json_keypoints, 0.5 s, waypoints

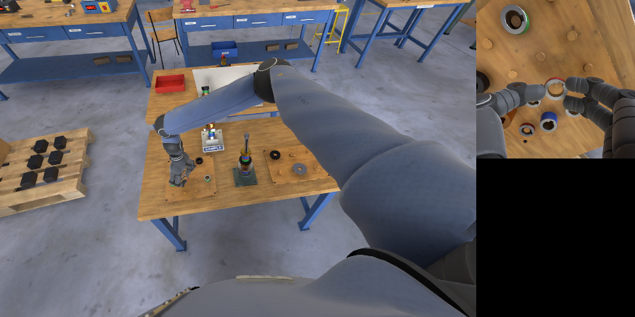R 727 150 42, 1 1 -100, -80 60 0, 25, tips 0 -25 159, 15 22 160, -15 22 160. Base. Head -11 52. Camera 133 -15 931, 60 -11 -79, -18 -98 0
{"arm": {"points": [726.0, 148.6, 161.9, 744.9, 136.8, 41.9, 709.0, 163.4, 41.9], "thumb": [0.0, -25.4, 158.9], "index": [15.2, 21.9, 160.2], "middle": [-15.2, 21.7, 160.4]}, "base": [0.0, 0.0, 0.000], "head": [-0.185, 0.913]}

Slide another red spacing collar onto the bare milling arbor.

{"arm": {"points": [725.9, 77.0, 261.6, 737.5, 67.9, 141.6, 715.3, 87.9, 141.7], "thumb": [0.0, -21.4, 156.9], "index": [15.2, 18.9, 158.5], "middle": [-15.2, 18.6, 159.4]}, "base": [0.1, 0.1, 0.000]}
